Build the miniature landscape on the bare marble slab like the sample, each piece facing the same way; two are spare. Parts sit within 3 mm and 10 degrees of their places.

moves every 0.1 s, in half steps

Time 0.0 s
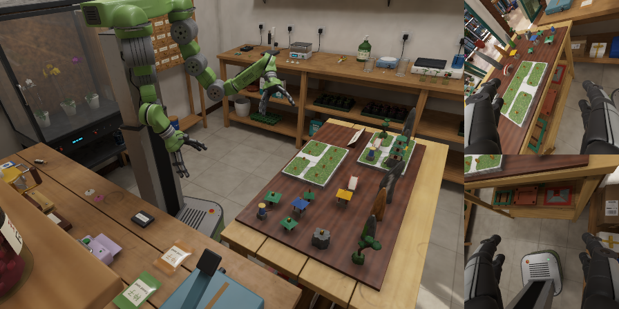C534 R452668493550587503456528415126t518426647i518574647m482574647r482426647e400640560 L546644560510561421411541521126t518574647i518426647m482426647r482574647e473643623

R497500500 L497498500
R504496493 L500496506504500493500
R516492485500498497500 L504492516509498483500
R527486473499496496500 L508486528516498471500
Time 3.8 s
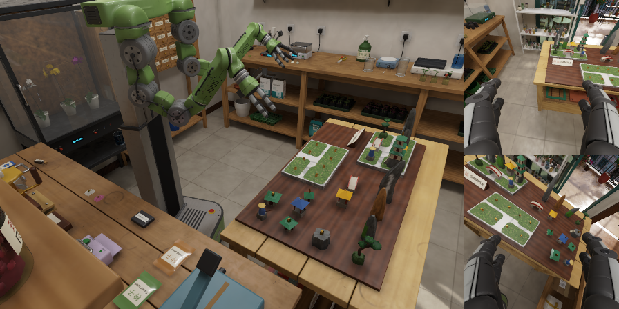C534 R530621504562571466489464407126t518426647i518574647m482574647r482426647e438632532 L574617656573556460452500412126t518574647i518426647m482426647r482574647e473624649

hold
hold
hold
R497504500 L496504499
R497514500e501520499 L496514499e500516500
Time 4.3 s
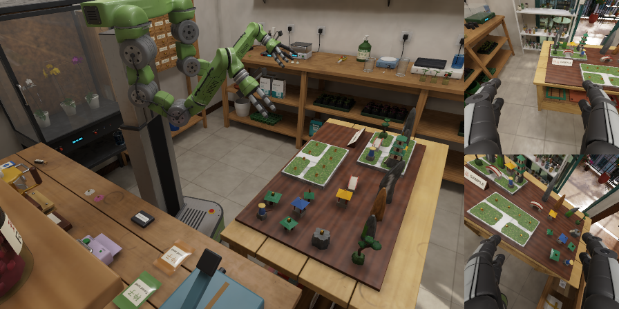C534 R530621504562571466489464407126t518426647i518574647m482574647r482426647e438632532 L574617655573556460452500412126t518574647i518426647m482426647r482574647e472624649

R496524499e504530499 L497522500e503526500
R497522497e504526499 L499520499e503524500
R499508499 Le503510500
hold
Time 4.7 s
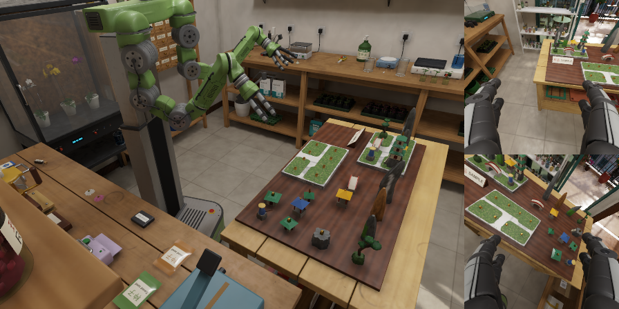C534 R530625503562571466489464407126t518426647i518574647m482574647r482426647e439637532 L574621655573556460452500412126t518574647i518426647m482426647r482574647e473628649

L496498499
hold
hold
hold
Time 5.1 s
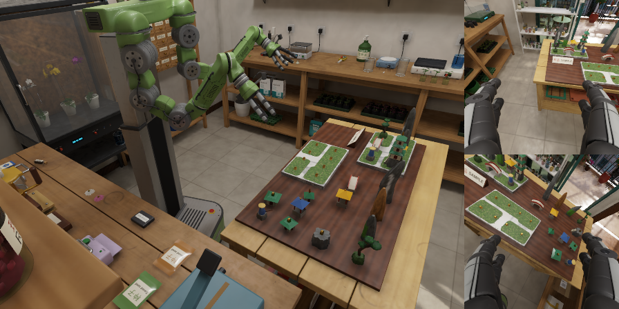C534 R530625504562571466489464407126t518426647i518574647m482574647r482426647e439637532 L574621655573556460452500412126t518574647i518426647m482426647r482574647e473628649

B501500495
B502501488
B504501480
B505501472
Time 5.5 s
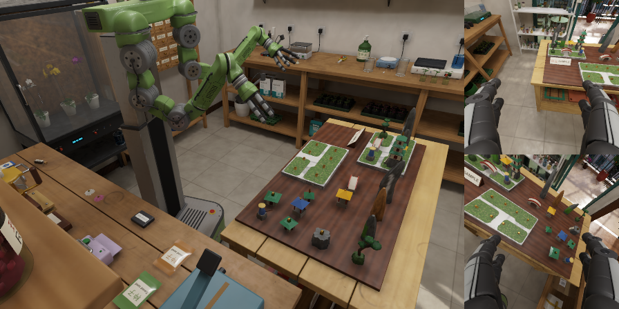C534 R528625501561571464487464407126t518426647i518574647m482574647r482426647e438637531 L576621652572556458450500414126t518574647i518426647m482426647r482574647e475628647

B506501464
B508502457
B509502450
B510503444
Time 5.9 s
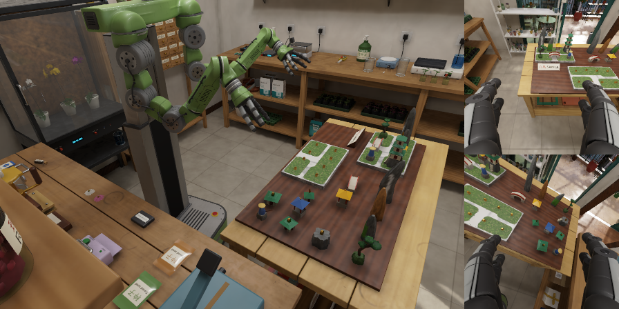C534 R519625484555571456475464410126t518426647i518574647m482574647r482426647e433637526 L587621627565556449438500421126t518574647i518426647m482426647r482574647e485628636

B511503438
B513503433
B513502429
B514503425
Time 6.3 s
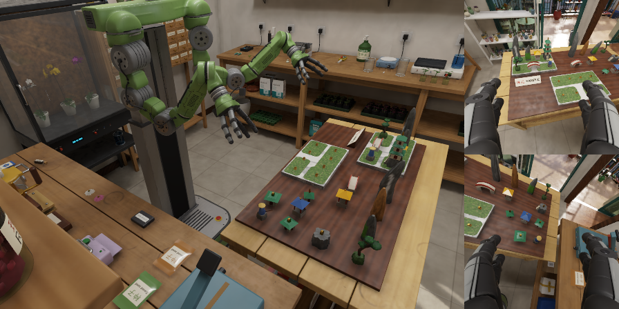C534 R501625463546571446457464417126t518426647i518574647m482574647r482426647e426637521 L596621589554556437424500435126t518574647i518426647m482426647r482574647e499628619

B514503421
B515503419
B515503418
B515503417
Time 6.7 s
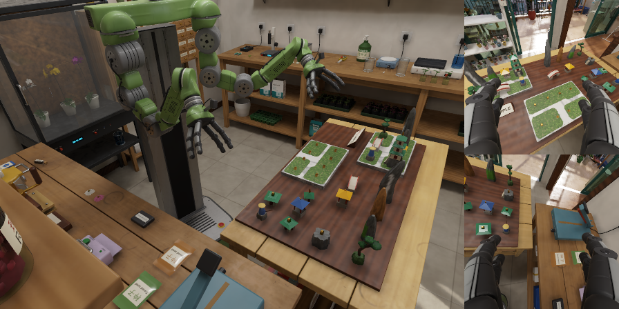C534 R478625444533571438441464428126t518426647i518574647m482574647r482426647e415637517 L597621548539556427412500453126t518574647i518426647m482426647r482574647e509628594

B515503417
B515503418
B515503420
B514503422
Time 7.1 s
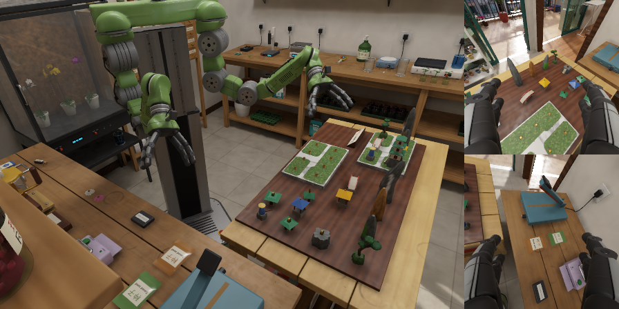C534 R442625428515571431423464447126t518426647i518574647m482574647r482426647e403637515 L586621494518556419402500479126t518574647i518426647m482426647r482574647e514628566

B513503425
B513503429
B512503434
B511502440
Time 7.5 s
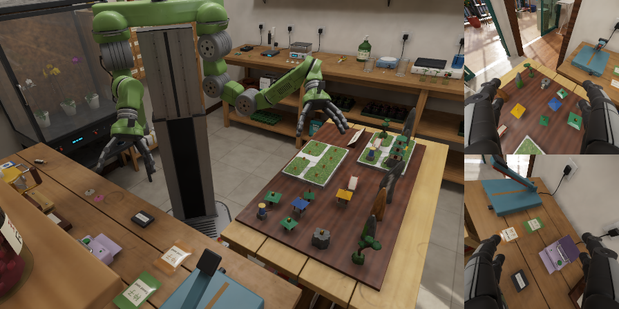C534 R412625422500571429413464465126t518426647i518574647m482574647r482426647e393637516 L567621456500556417400500500126t518574647i518426647m482426647r482574647e512628542

B510502445
B509502451
B508502458
B506502466
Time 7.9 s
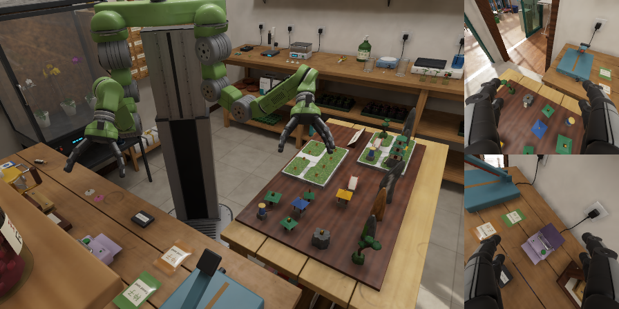C534 R391625422489571430409464478126t518426647i518574647m482574647r482426647e386637518 L549621433487556418401500515126t518574647i518426647m482426647r482574647e508628526

B505501474
B503501481
B502500489
hold
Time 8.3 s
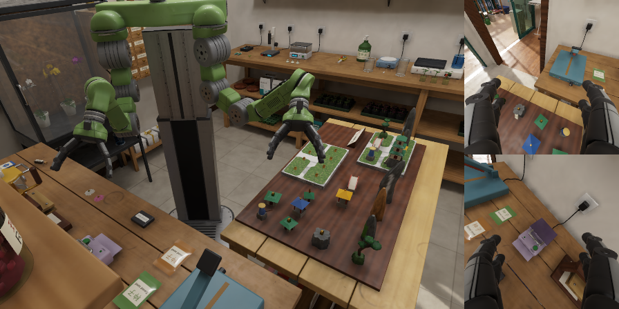C534 R382625423485571431408464484126t518426647i518574647m482574647r482426647e383637519 L540621424482556419402500521126t518574647i518426647m482426647r482574647e505629520

hold
hold
hold
hold
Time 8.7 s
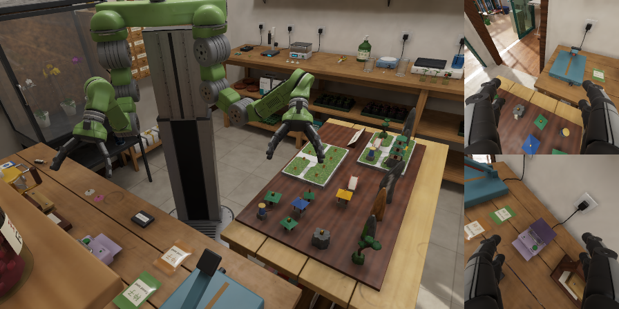C534 R382625424485571431408464484126t518426647i518574647m482574647r482426647e383637519 L540621424482556419402500521126t518574647i518426647m482426647r482574647e505629520

hold
hold
hold
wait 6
L504512499501500499500t500498500i500502500m500502500r500498500
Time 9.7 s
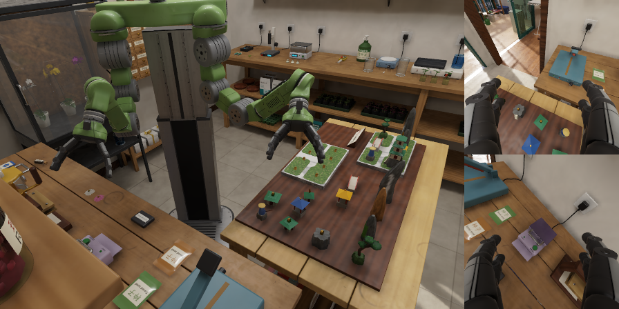C534 R382625423485571431408464484126t518426647i518574647m482574647r482426647e383637519 L540621424482556419402500521126t518574647i518426647m482426647r482574647e505629520

L511528494504498499500t500493500i500507500m500507500r500493500
L517544489507498499500t500488500i500512500m500512500r500488500
L521558485511496497500t500489500i500511500m500511500r500489500
L527570482516496496500t500492500i500511500m500511500r500489500
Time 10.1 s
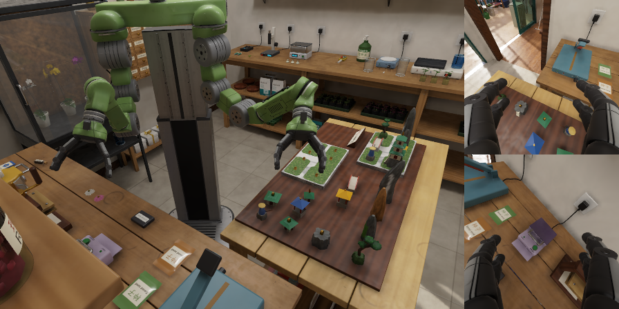C534 R382625424485571431408464484126t518426647i518574647m482574647r482426647e383637519 L544631422484561422402500520108t518562647i518438647m482438647r482562647e506629518

L531578481517496497500t500494500i500511500m500511500r500489500
L533582479518494496500t500495500i500511500m500511500r500489500
L533580476520494495500t500495500i500511500m500511500r500489500
L533580476520494495500t500493500i500504500m500504500r500496500
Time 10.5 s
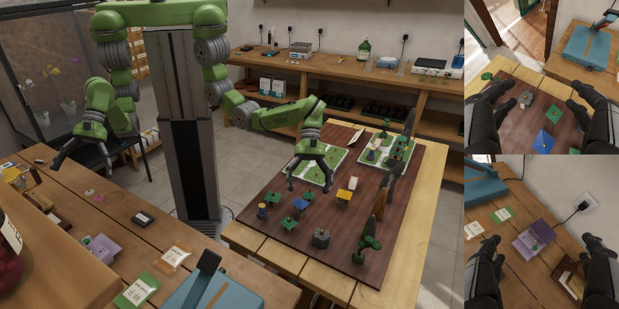C534 R382625423485571431408464484126t518426647i518574647m482574647r482426647e383637519 L552649417488571431401500517088t518555647i518451647m482451647r482549647e509629513

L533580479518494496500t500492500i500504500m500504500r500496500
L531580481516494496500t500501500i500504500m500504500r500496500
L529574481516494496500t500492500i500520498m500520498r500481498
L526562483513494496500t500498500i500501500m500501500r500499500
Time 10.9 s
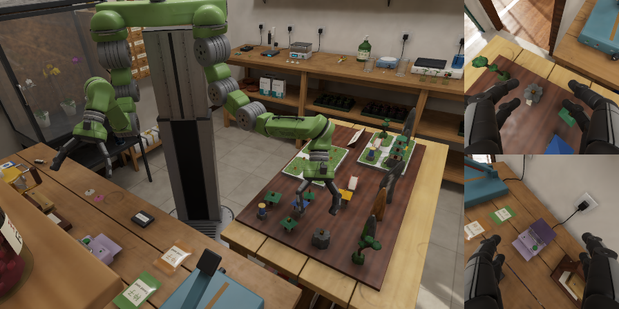C534 R382625423485571431408464484126t518426647i518574647m482574647r482426647e383637519 L559667412491580441401499513074t518549647i518459647m482459647r482541647e513627506

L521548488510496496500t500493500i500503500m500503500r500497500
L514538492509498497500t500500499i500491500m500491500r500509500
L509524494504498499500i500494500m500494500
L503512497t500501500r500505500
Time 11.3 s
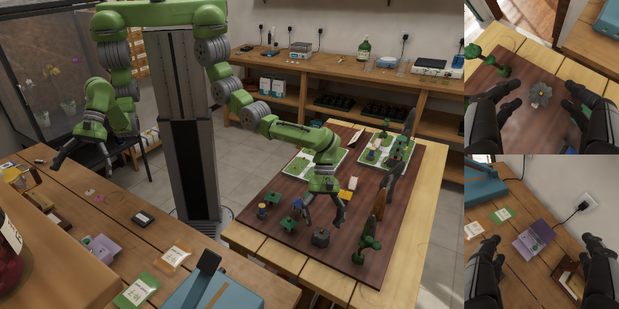C534 R382625423485571431408464484126t518426647i518574647m482574647r482426647e383637519 L563676410493584446401500512072t518545646i518457647m482457647r482543646e516625502

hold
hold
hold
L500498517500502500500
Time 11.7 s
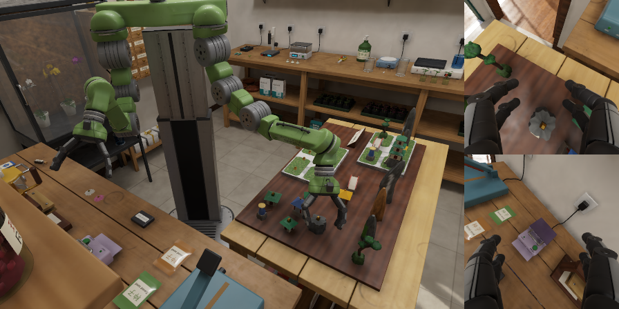C534 R382625424485571431408464484126t518426647i518574647m482574647r482426647e383637519 L564676409494584446401500511074t518545647i518455647m482455647r482545647e516625502

L501502530
L502510545500504500500
L501516552501508499500
L499526540501508499500
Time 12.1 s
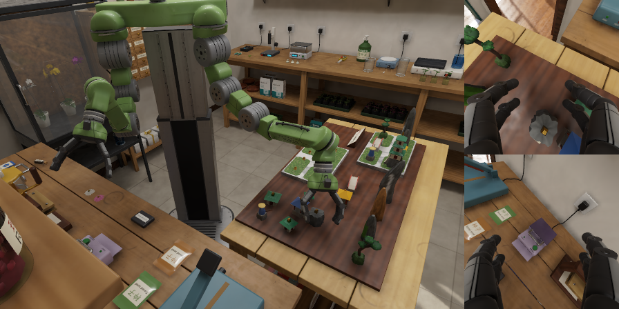C534 R382625423485571431408464484126t518426647i518574647m482574647r482426647e383637519 L564679418492584446401500515074t518545647i518455647m482455647r482545647e515628507

L498534518500506500500
L497532503
L496522496
L496512496
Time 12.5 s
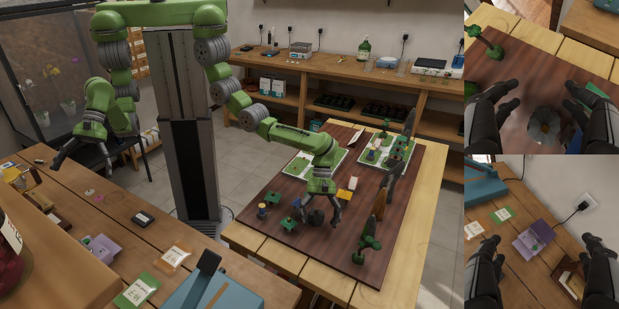C534 R382625423485571431408464484126t518426647i518574647m482574647r482426647e383637519 L564686419491584447402500517074t518545647i518455647m482455647r482545647e515630508

L497506497t500497500i500503500m500503500r500497500
L497504500t500492500i500508500m500508500r500492500
L499502501t500488500i500512500m500512500r500488500
Lt500488500i500512500m500512500r500488500
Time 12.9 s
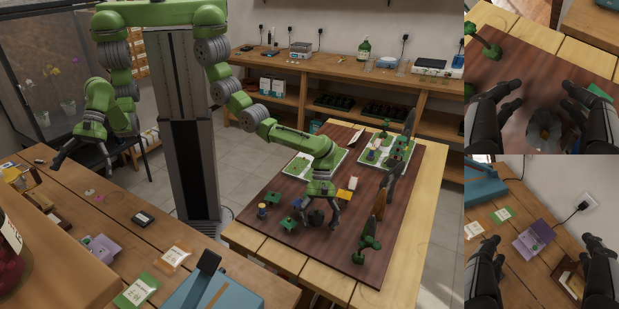C534 R382625424485571431408464484126t518426647i518574647m482574647r482426647e383637519 L564687419491584447402500517064t518540647i518460647m482460647r482540647e515630508

Lt500488500i500512500m500512500r500488500
Lt500488500i500512500m500512500r500488500
Lt500497499i500504499m500504499r500496499
Lt500492498i500512497m500512497r500488497
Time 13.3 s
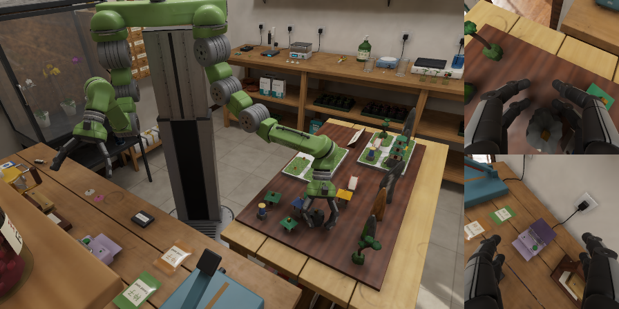C534 R382625423485571431408464484126t518426647i518574647m482574647r482426647e383637519 L564687419491584447402500517033t518524647i518475647m482475647r482525647e516630507

Lt500497500i500504500m500504500r500496500
Lt500495499i500506499m500506499r500494499
Lt500501500i500499501m500499501r500501501
Lt500501501r500501501
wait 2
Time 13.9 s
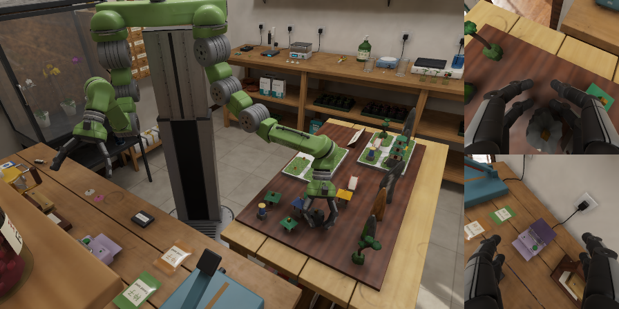C534 R382625423485571431408464484126t518426647i518574647m482574647r482426647e383637519 L564687419491584447402500517026t518521647i518479646m482479646r482521647e516630507

hold
hold
L497490503500494500500t500502499i500498500m500498500r500502500
L496480504497486500500t500508499i500492500m500492500r500508500
L497470506496476501500t500513500i500487500m500487500r500513500
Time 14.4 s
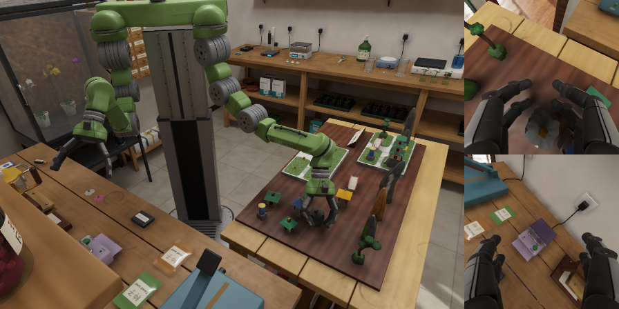C534 R382625423485571431408464484126t518426647i518574647m482574647r482426647e383637519 L564685419495584445401500510036t518527646i518475646m482475646r482526647e514631509

L497462508494466500500t500516500i500483500m500483500r500516500
L497456514494456500500t500515500i500484500m500484500r500515500e460526528
L497456523494448500500t500509500e457528531
L501464533493448498500r500506500
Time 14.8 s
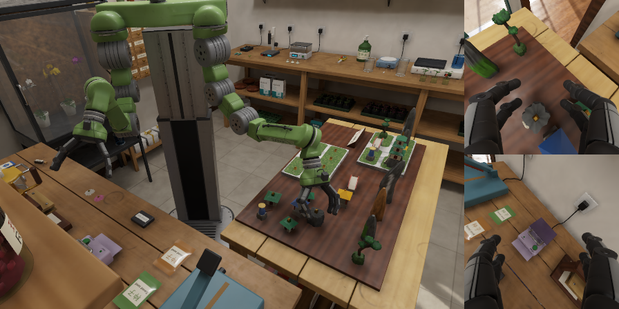C534 R382625423485571431408464484126t518426647i518574647m482574647r482426647e383637519 L564676422514581443403500476069t518543646i518458646m482458646r482542647e506636514

L504476538493452498500
L502490534496462499500
L502498528497472497500
L501502521499480499500
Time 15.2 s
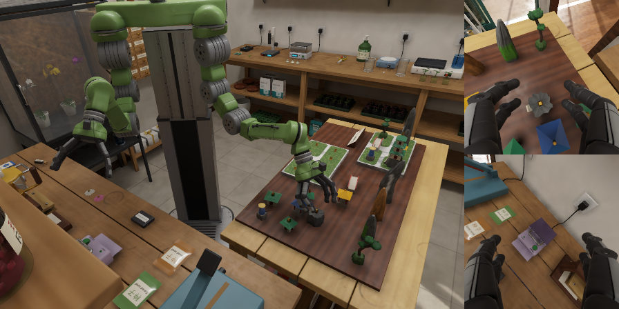C534 R382625424485571431408464484126t518426647i518574647m482574647r482426647e383637519 L566674429530579446413500451070t518543647i518457646m482457646r482543647e499639521

L501502516499486499500
L500502508
hold
L497498503
hold
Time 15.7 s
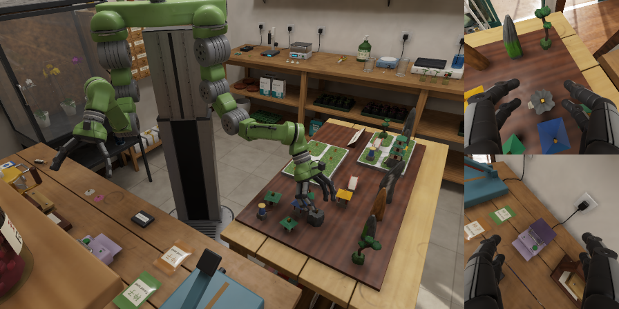C534 R382625423485571431408464484126t518426647i518574647m482574647r482426647e383637519 L566675431533579447415500448070t518543647i518457646m482457646r482543647e497640522

L499500501
L500512500
L501526499499500501500
L501538496
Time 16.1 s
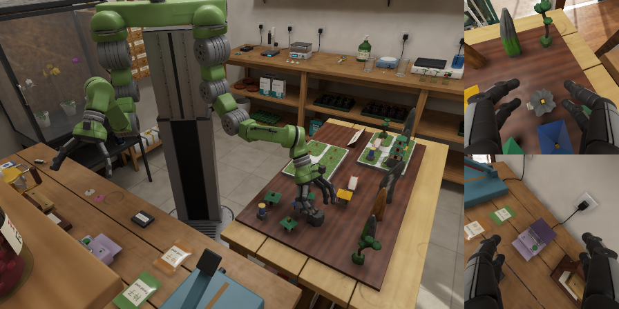C534 R382625424485571431408464484126t518426647i518574647m482574647r482426647e383637519 L566679430532579447415499448070t518543647i518457646m482457646r482543647e497641522

L503540494500500500500
L503534494
L501524496t500497500i500503500m500503500r500497500
L500512500t500491500i500509500m500509500r500492500
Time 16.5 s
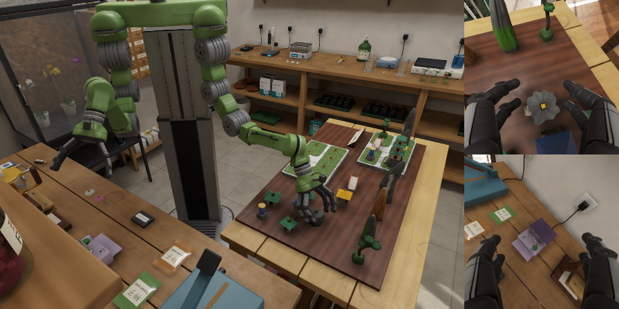C534 R382625423485571431408464484126t518426647i518574647m482574647r482426647e383637519 L567686428532579447415500448067t518541647i518458646m482458646r482542647e498642521

L499504501t500488500i500512500m500512500r500488500
L497500503t500488500i500512500m500512500r500488500
Lt500488500i500512500m500512500r500488500
Lt500490500i500512500m500499500r500501500
